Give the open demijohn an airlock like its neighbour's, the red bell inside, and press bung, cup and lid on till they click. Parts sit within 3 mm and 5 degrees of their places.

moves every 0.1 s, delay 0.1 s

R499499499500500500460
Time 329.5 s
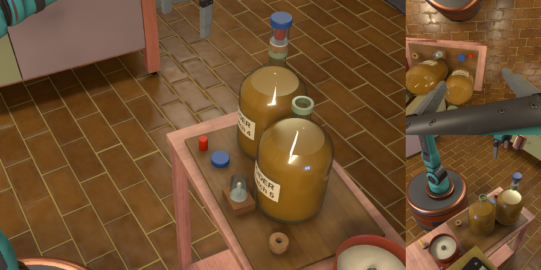C544 R492646482500600500433500574108

R502504494501500499460
R507512485503501497464
R513524473506501493500
R519534461508501491500
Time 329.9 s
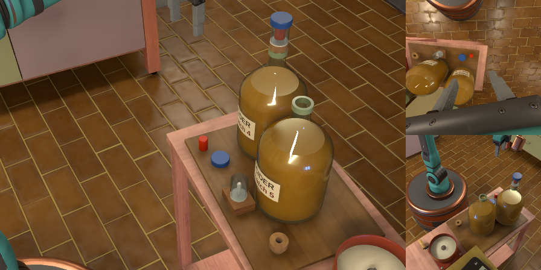C544 R494649479502600502434500575061

R523542453510501488500
R526546448511502487500
R528549446511502486500
R528550445511502486500
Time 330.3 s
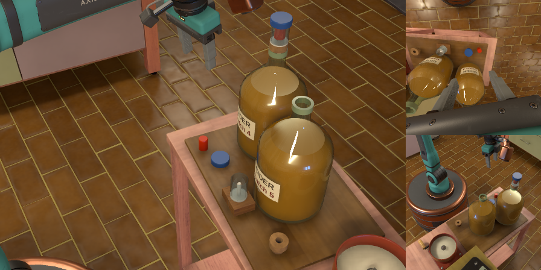C544 R502663465514598513435499576061

R528550445511502486500
R528550445511502486500
R528550445511502486500
R528550445510502486500
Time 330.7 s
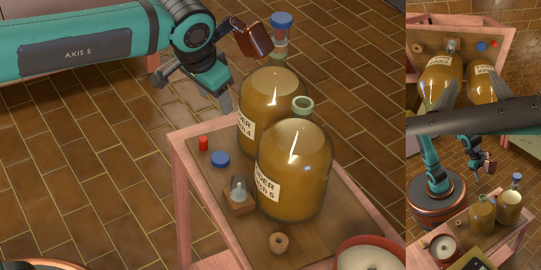C544 R511680447529592525436499577061

R528549444510502485500
R528549444510502485500
R528548443510503485500
R528548443510503486500
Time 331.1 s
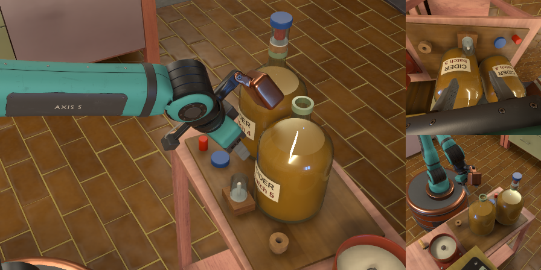C544 R519693433540585534437499578061

R528547442510503486500
R528548442510502486500
R528548443509502486500
R527548446509502486500
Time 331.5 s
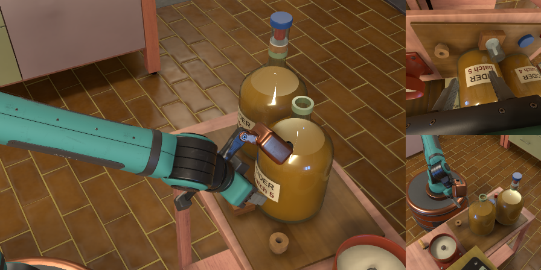C544 R527707416552575542438499579061

R525545454507502488500
R523540466506502491500
R517530479503502494500
R511519489
